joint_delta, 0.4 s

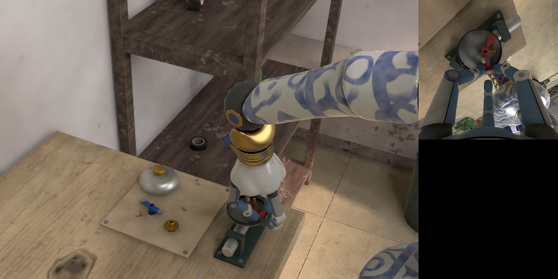R joints -77 34 -66 115 24 60 138, 406 119 82, -7 -19 -98, -75 -64 18, 24, tips 0 -16 146, 17 9 148, -21 12 146. Torso joints 530. Camera 16 754 784, 51 -62 -59, -76 -65 3

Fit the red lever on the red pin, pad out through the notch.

R560416518521527513402485t500501500i496494497m501500500
